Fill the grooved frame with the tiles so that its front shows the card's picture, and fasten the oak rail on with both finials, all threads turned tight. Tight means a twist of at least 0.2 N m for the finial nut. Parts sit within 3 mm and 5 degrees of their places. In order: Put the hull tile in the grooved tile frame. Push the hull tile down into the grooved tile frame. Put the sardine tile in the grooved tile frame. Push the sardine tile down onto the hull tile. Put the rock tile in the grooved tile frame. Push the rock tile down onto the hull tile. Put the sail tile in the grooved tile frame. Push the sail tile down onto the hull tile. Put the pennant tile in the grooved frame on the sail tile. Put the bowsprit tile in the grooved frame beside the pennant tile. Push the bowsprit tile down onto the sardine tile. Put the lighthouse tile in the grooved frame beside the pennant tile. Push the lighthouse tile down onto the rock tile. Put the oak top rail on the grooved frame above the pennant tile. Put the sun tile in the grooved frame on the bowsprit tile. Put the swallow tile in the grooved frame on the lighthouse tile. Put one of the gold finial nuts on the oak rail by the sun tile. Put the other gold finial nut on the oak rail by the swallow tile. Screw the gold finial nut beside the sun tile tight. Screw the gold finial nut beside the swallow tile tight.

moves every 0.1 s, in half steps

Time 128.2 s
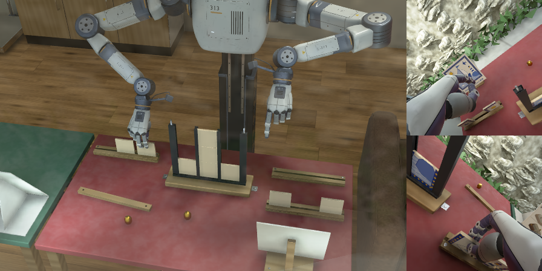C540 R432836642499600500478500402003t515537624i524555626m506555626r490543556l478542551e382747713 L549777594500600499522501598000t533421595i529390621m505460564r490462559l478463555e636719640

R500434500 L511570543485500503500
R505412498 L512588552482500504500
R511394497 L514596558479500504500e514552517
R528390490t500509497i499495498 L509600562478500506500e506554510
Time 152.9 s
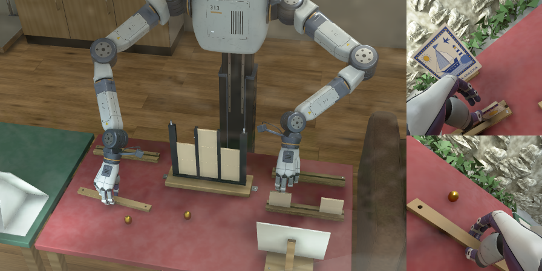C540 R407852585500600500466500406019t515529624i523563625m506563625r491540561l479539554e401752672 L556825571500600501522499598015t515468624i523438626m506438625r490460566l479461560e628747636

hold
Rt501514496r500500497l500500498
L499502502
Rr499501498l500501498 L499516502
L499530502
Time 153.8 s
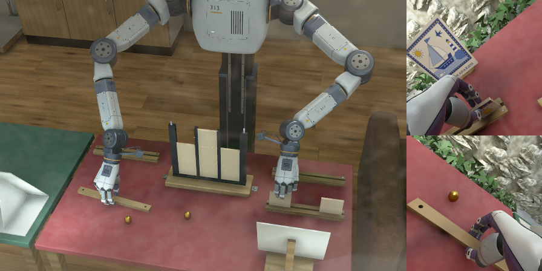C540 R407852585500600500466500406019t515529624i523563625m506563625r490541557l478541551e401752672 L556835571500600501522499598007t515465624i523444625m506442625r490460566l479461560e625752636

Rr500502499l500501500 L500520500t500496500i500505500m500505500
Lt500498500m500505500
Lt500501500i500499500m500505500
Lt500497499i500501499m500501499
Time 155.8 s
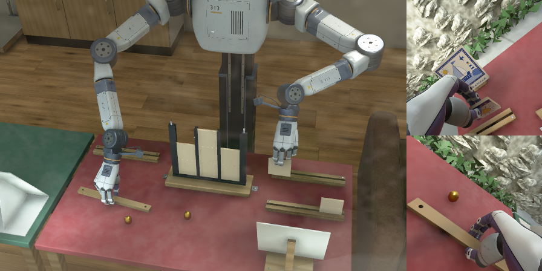C540 R407852585500600500466500406019t515529624i523563625m506563625r490543556l478542551e401752672 L553795573502600499522501598003t515464624i524446625m507445625r490458556l478459551e631737636

L474388518500500496500
L474390518
L472388517500500496500
L471390518
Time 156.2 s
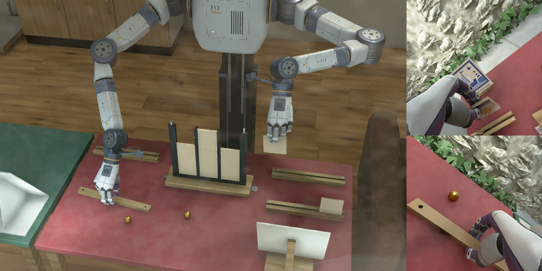C540 R407852585500600500466500406019t514529624i523563625m506563625r490543556l478542551e401752672 L548773576504600499522501598003t515464624i524446625m507445625r490458556l478458551e629729634

Re500498500 L465392522500500496500e474452477
L456402530500500496500
L439416539500500496500
L424438550500500496500
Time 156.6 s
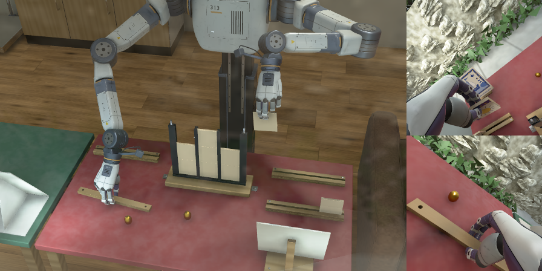C540 R407852585500600500466500406019t514529624i523563625m506563625r490543556l478542551e401752672 L538755583507600498522500598003t515464624i524446625m507445625r490458556l478458551e622721628

L413460557500500496500
L408480563500500496500e419474457
L404492566500502496500e410474459
L411514561
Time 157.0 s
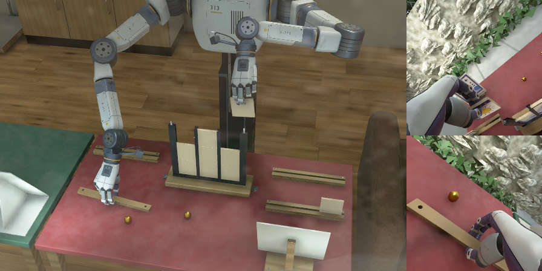C540 R407852585500600500466500406019t514529624i523563625m506563625r490543556l478542551e401752672 L520751595510600498522500597003t515464624i524446625m507445625r490458556l478458551e606715620

L427542549500500496500
L452566533
L478574515499500497500
L496568503
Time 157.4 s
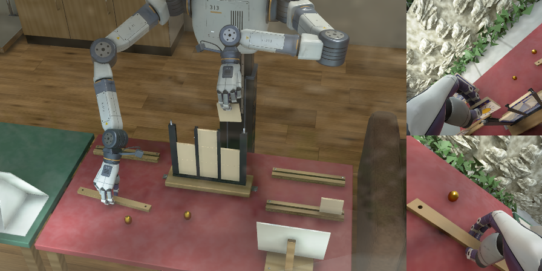C540 R406852585500600500466500406019t514529624i523563625m506563625r490543556l478542551e401752672 L512764601512599498522500598003t515464624i524446625m507445625r490458556l478458551e595719616

L503556499
L502534501
L499516502
hold
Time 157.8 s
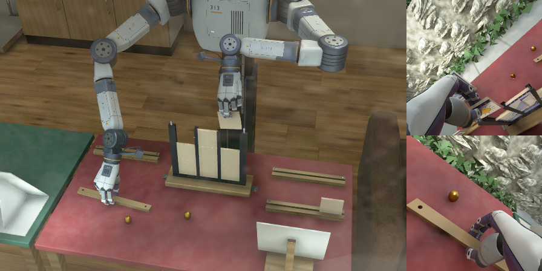C540 R407852585500600500466500406019t514529624i523563625m506563625r490543556l478542551e401752672 L512770601512599498522500598003t515464624i524446625m507445625r490458556l478458551e595724616

L500500500
Lt502492498r500499500
Le500494500
L501504503496496503500
L501508503494494503500
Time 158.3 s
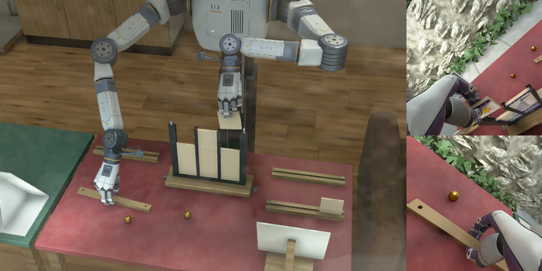C540 R407852585500600500466500406019t514529624i523563625m506563625r490543556l478542551e401752672 L512770601511599497521501598003t516464624i524446625m507445625r490457556l478458551e595723616

L501514503495494502500
L500512500
L497510501
L495508502
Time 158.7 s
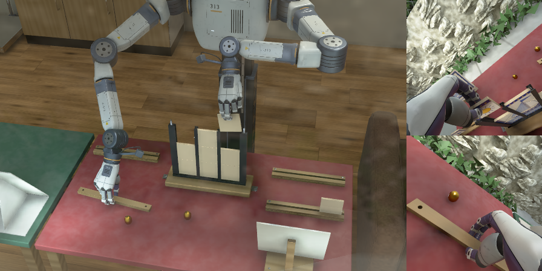C540 R407852585500600500466500406019t514529624i523563625m506563625r490543556l478542551e401752672 L512772601511599495519503598003t516464624i524446625m507445625r490457556l478458551e594725616

L495506502
L496506500
L500508500501500503500
L503512499500500504500
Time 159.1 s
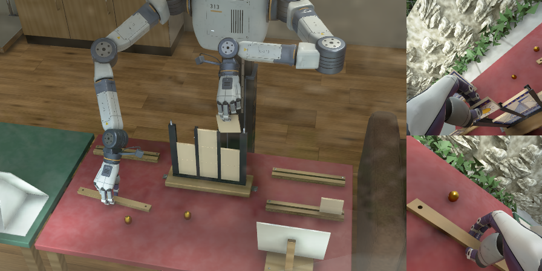C540 R407852585500600500466500406019t514529624i523563625m506563625r490543556l478542551e401752672 L511774601510599495519503598003t516464624i524446625m507445625r490457556l478458551e594726615

L510516499501500510500
L514516496503500515500
L513512498
L505504498502500505500
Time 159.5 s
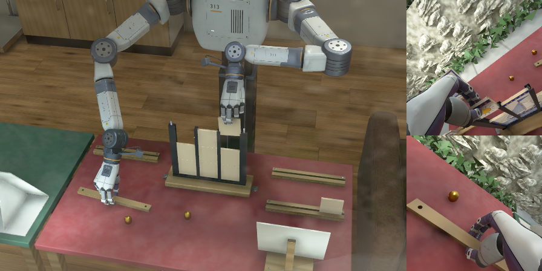C540 R407852585500600500466500406019t514529624i523563625m506563625r490543556l478542551e401752672 L513777601503600496519503598003t516464624i524446625m507445625r490457556l478458551e600729617

hold
hold
hold
L503514499501500503500
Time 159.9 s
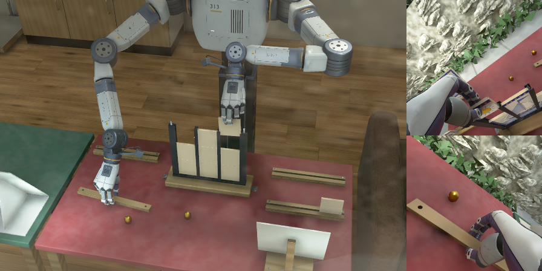C540 R407852585500600500466500406019t514529624i523563625m506563625r490543556l478542551e401752672 L513777601502600497519503598003t516464624i524446625m507445625r490457556l478458551e600729617

L505532498502500505500
L506556501502500505500
L504566500500500504500
L502560501
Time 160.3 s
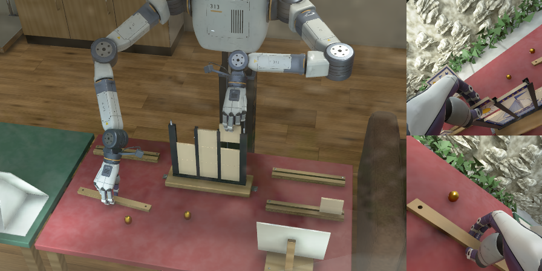C540 R407852585500600500466500406019t514529624i523563625m506563625r490543556l478542551e401752672 L514786601499600498519503598003t516464624i524446625m507445625r490457556l478458551e602735619

L500544500
L500528500
L500516500t501494498i499503499m499502499e500502500
Rt499514496i500494498 Lt500498500i500501500m500501500
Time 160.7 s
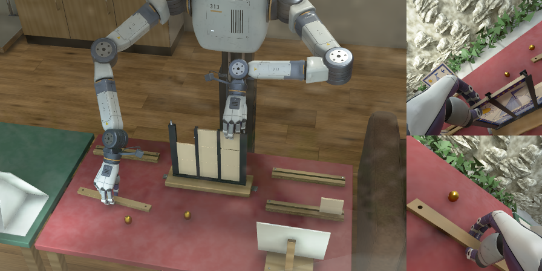C540 R407852585500600500466500406019t514529624i523563625m506563625r490543556l478542551e401752672 L514793601499600497519503598003t516464624i524446625m507445625r490457556l478458551e602739619

Lt500501500i500499500m500499500
Lt500503500i500497500m501497500
Lt500505500i500495500m500495500
Lt500506500i500493500m500493500r500502503l500500503
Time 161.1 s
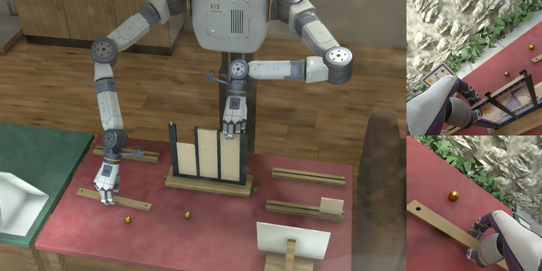C540 R407852585500600500466500406019t513529624i524563625m506563625r490543556l478542551e401752672 L514793601499600497519503598009t515467625i524443625m507442625r490457556l478458551e602738619

Lt500502500m499495500r500503504l500501503
Lr500501505l501502506
Rt501514497i499495499 Lr500501503l500501504
Ll500500503
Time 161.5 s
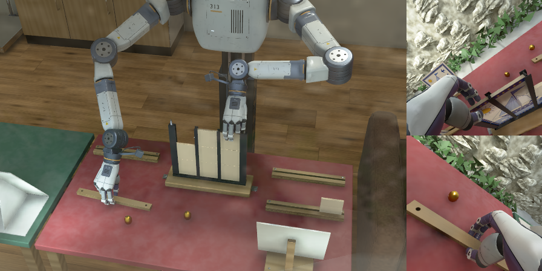C540 R407852585500600500466500406019t513529624i524563625m506563625r490543556l478542551e401752672 L514793601499600497519503598016t515469625i524438626m506437625r490459561l478460556e602738619

L500496500r500500502l500500502
L500482500r500500502
L501462498r500500502
L506436497r500500502l501500501
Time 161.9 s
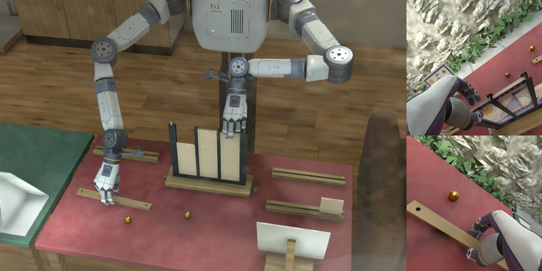C540 R407852585500600500466500406019t513529625i524563625m506563625r490543556l478542551e401752672 L514789601499600497519503598016t515469625i524438626m506437625r490460563l478460558e602736619

L519422495r500500502
Rt502514496 L552436488r500500502e556462519
L587470480l500501501e588472540
L604508469503502499500e602490555
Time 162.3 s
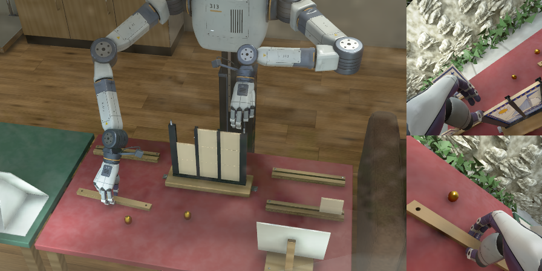C540 R406852585500600500466500406019t514529625i524563625m506563625r490543556l478542551e401752672 L522778599499600497519503598016t515469625i524438626m506437625r490460565l479460559e612730622

L604534462e597506561
L595552457e583512560
L591558455
R498500499500502500500 L590562454
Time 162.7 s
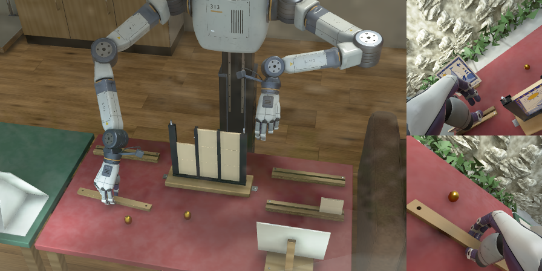C540 R407852585500600500466500406019t514529625i524563625m506563625r490543556l478542551e401752672 L542786591499600498520502598016t515469625i524438626m506437625r490460566l478461560e629731634

L590560454
L590560454500502500500
L589560455
L589562455
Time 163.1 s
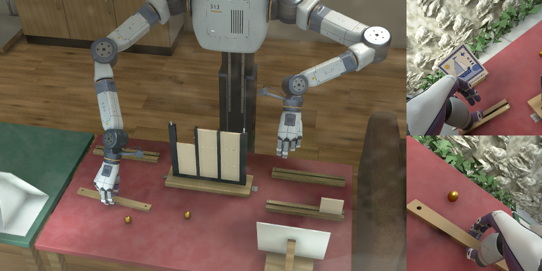C540 R407852585500600500465500406019t514529625i524563625m506563625r490543556l478542551e401752672 L557797583499600499520501598016t515469625i524438626m506437625r490460566l478461560e638734644

L590562454501500498500e523500529
L587560455e516498520
L590560454
L589560455
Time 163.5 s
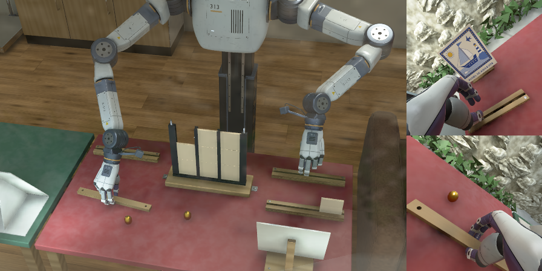C540 R406852585500600500465500406019t514529625i524563625m506563625r490543556l478542551e401752672 L577810572500600500521500598016t515469625i524438626m506437625r490460566l478461560e642734648

L589558455500502500500
L586556456
L577552460
L559540469
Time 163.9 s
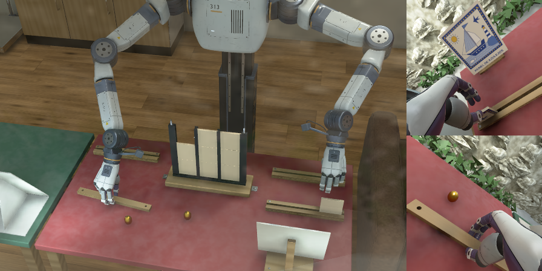C540 R407852585500600500465500406019t514529625i524563625m506563625r490543556l478542551e401752672 L594822564500600500522500598016t515469625i524438626m506437625r490460566l478461560e642736649

L538528480
L519512490
hold
hold
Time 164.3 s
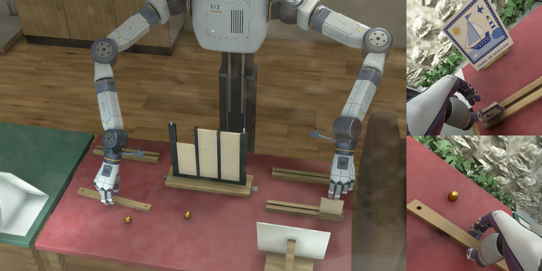C540 R407852585500600500465500406019t514529625i524563625m506563625r490543556l478542551e401752672 L599825561500600500522500598016t515469625i524438626m506437625r490460566l478461560e641738648

L500500500
hold
L500510500
L500524500
L498536499e487510486
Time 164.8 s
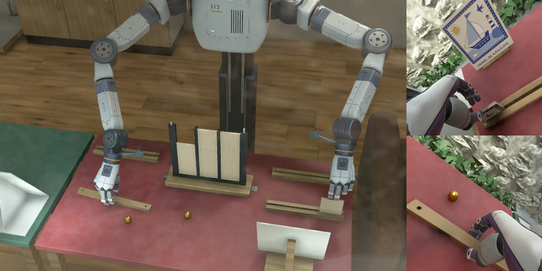C540 R407852585500600500465500406019t514529625i524563625m506563625r490543556l478542551e401752672 L599827561500600500522500598016t515469625i524438626m506437625r490460566l478461560e640738648

L498544499
Rt503514496m500491496 L498540499t500494500i500506500m500505500
L502538501
L500524500i500506500m500505500
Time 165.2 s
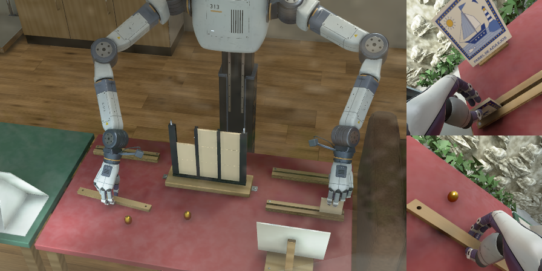C540 R407852585500600500465500406019t515529625i524563625m506563625r490543556l478542551e401752672 L599835561500600500522500598009t515465625i524442626m506441625r490460566l478461560e638741645

L500512500t500495500i500506500m500505500
L500504500t500495500i500506500m500505500
Lt500500499i500501500m500505500
Lt500495498i499503498m500501499
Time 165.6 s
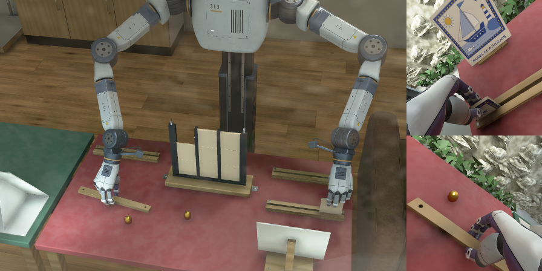C540 R406852585500600500465500406019t516529625i524563625m506563625r490543556l478542551e401752672 L599836561500600499522501598004t515464626i524445627m506445626r490460566l478461560e637742645

Lt501489496i498505498m500502498r500500498l501499498
Rt500514496m499492497 Lt501487496i499505498r500500497
Lm500503498l501500497
Lt501490497r500500497l501500497
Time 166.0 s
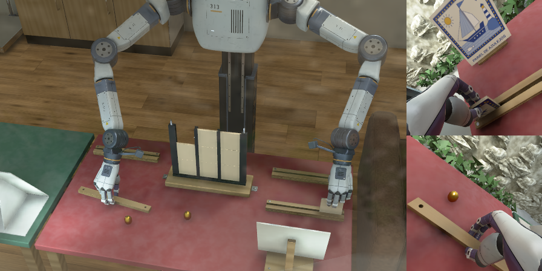C540 R407852585500600500465500406019t515529625i524563625m506563625r490543556l478542551e401752672 L599837561500600500522500598003t515462624i524445626m506444625r490460563l479460558e637742645

L500498500r500500497
L500486500l500500498
L500468500r500500497l500500498
L501444498
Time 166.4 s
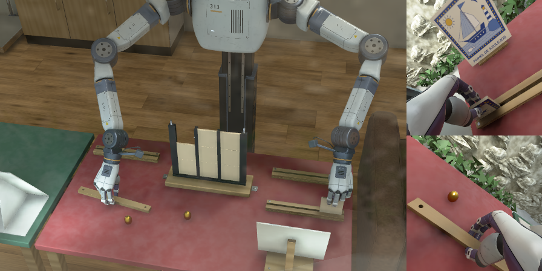C540 R407852585500600500465500406019t515529625i524563625m506563625r490543556l478542551e401752672 L599834561500600500521500598003t515463624i524445626m507444625r490460560l479461555e638741646

L498422499r500499497l500499498
L495402502
L488390505
L471390511501502498500r500499498l500499498
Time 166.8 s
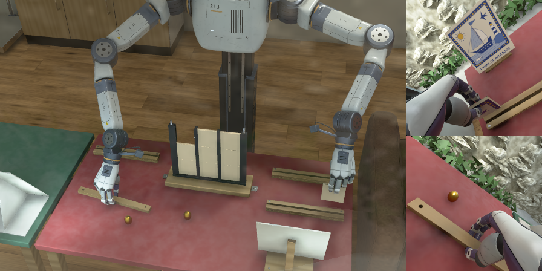C540 R407852585500600500465500406019t515529625i524563625m506563625r490543556l478542551e401752672 L598816561500600499522501598003t515462624i524445626m507444625r490459558l479460553e643734650

L454394518e512464511
L436402524501500498500
L428406526499500497500r499498499
L422414530
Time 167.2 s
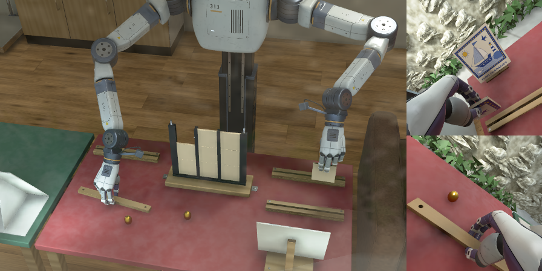C540 R407852585500600500465500406019t515529625i524563625m506563625r490543556l478542551e401752672 L587797566501600499522501598003t515462624i524445626m507444625r490458556l478459551e644729651

L420416529499500497500
L416424531
L410428535502500497500
L403440538502500497500e466480454
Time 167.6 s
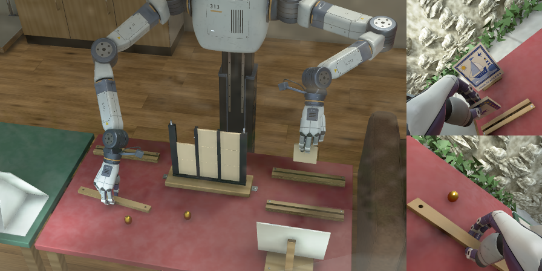C540 R407852585500600500465500406019t515529625i524563625m506563625r490543556l478542551e401752672 L571781572503600499522501598003t515462624i524445626m507444625r490457556l478459551e641726647

L396446538499500497500e455480445
L394460539499500497500e448484441
L393470541499500497500e440488439
Rt499514496 L390478542e428488435
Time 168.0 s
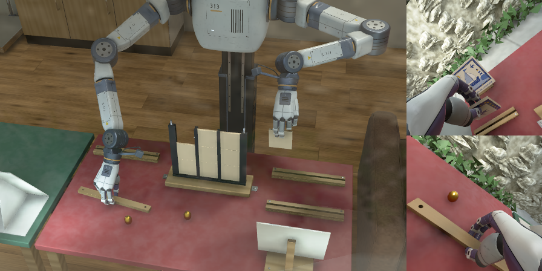C540 R406852585500600500465500406019t515529625i524563625m506563625r490543556l478542551e402752672 L550772580505600498522501598003t515462624i524445626m507444625r490457556l478459551e631723636

L389484544499500497500e415486435
L387486543500500496500
L389488544
L384486543
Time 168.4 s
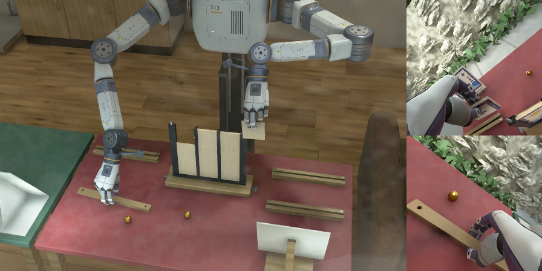C540 R406852585500600500465500406019t514529624i524563625m506563625r490543556l478542551e401752672 L529769588507600498522501598003t515462624i524445626m507444625r490457556l478459551e614720623

L387490543501500498500
R502500501 L389490544499500497500e381486459
L389488544e381482468
L389488544499500497500e376484477
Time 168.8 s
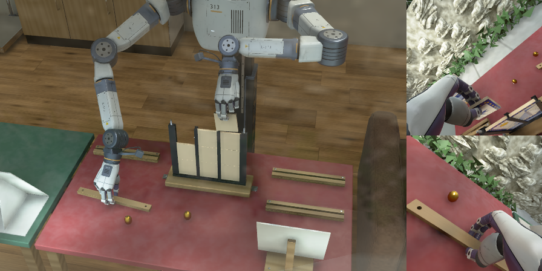C540 R407852585500600500465500406019t514529624i524563625m506563625r490543556l478542551e401752672 L506767597509600497522501598003t515462624i524445626m507444625r490457556l478459551e591718615

L390488542499500497500e380488486
L389486544
L390488542499500497500
L400498540t502490497i498506498m499504498
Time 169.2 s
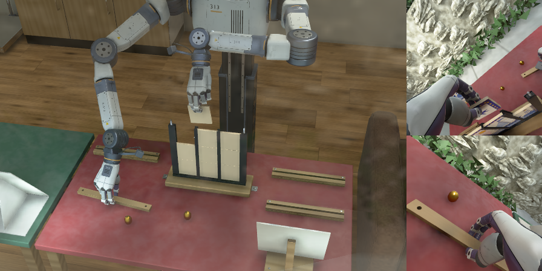C540 R407852585500600500465500406019t514529624i524563625m506563625r490543556l478542551e401752672 L485765605511599497521500598003t515462624i524445626m507444625r490457556l478459551e567716613

L415508533
L447522521498502499500
Rt501514496i499494498 L476530510e472510505
L495524502e493508501
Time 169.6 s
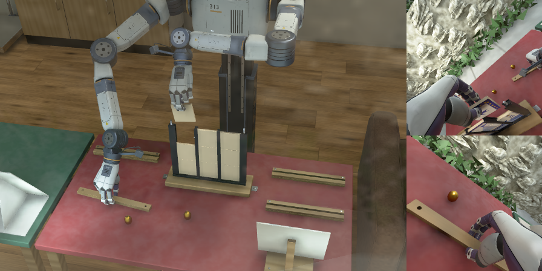C540 R406852585500600500465500406019t514529624i524563625m506563625r490543556l478542551e401752672 L473768610512599497522501598003t515462624i524445626m506444625r490457556l478459551e554718615

Le500500500
hold
hold
hold
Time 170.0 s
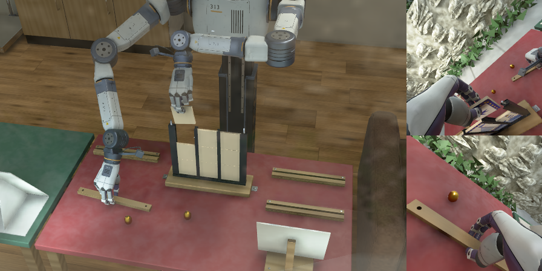C540 R407852585500600500465500406019t514529624i524563625m506563625r490543556l478542551e401752672 L473770610512599496522501598003t515462624i524445626m506444625r490457556l478459551e554718615

hold
L502504501498498503500
L503508504494496506500
L502512505
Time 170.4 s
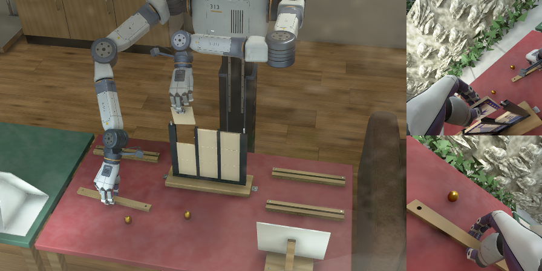C540 R407852585500600500465500406019t514529624i524563625m506563625r490543556l478542551e401752672 L473770610510599495521503598003t515462624i524445626m506444625r490457556l478459551e554719615

L501512503
L497510501
L496508500
L495508502
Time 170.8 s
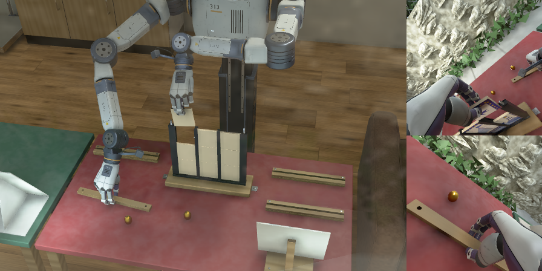C540 R407852585500600500465500406019t514529624i524563625m506563625r490543556l478542551e401752672 L472773611509599494520504598003t515462624i524445626m506444625r490457556l478459551e554720615

L496508500
L499508502499500502500
L503510499500500504500
L510516499501500510500
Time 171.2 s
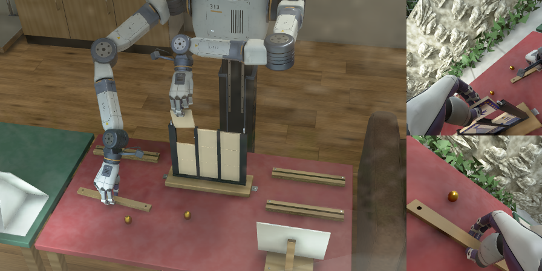C540 R407852585500600500465500406019t514529624i524563625m506563625r490543556l478542551e401752672 L472774611508600494520504598003t515462624i524445626m506444625r490457556l478459551e554721615

L514518496504500514500
Rt502514496 L513512498503500511500
L505504498502500505500
hold
